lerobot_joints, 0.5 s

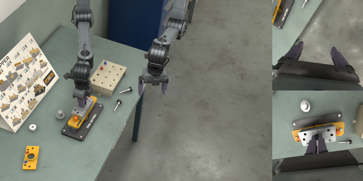R joints -7 0 1 97 14 -90 -75, 391 -272 125, 0 0 -100, -87 49 0, 10. L joints 20 -8 -27 90 6 -112 22, 490 29 293, 0 0 -100, 0 100 0, 94. Torso joints 710. Base. Camera 1592 -303 1461, -68 16 -72, 14 99 8
{"right_j1.pos": -6.5, "right_j2.pos": -0.1, "right_j3.pos": 1.2, "right_j4.pos": 96.9, "right_j5.pos": 13.7, "right_j6.pos": -90.5, "right_j7.pos": -75.4, "right_grip.pos": 11, "left_j1.pos": 20.0, "left_j2.pos": -7.8, "left_j3.pos": -26.8, "left_j4.pos": 90.1, "left_j5.pos": 6.2, "left_j6.pos": -111.5, "left_j7.pos": 22.0, "left_grip.pos": 100, "t1.pos": 710.0, "forward.pos": 0.0, "left.pos": 0.0, "turn_left.pos": 0.0}

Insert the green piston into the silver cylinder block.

{"right_j1.pos": -6.4, "right_j2.pos": -0.3, "right_j3.pos": 1.4, "right_j4.pos": 96.2, "right_j5.pos": 13.5, "right_j6.pos": -89.7, "right_j7.pos": -75.5, "right_grip.pos": 27, "left_j1.pos": 20.0, "left_j2.pos": -7.8, "left_j3.pos": -26.7, "left_j4.pos": 90.1, "left_j5.pos": 6.2, "left_j6.pos": -111.5, "left_j7.pos": 22.0, "left_grip.pos": 100, "t1.pos": 710.0, "forward.pos": 0.0, "left.pos": 0.0, "turn_left.pos": 0.0}
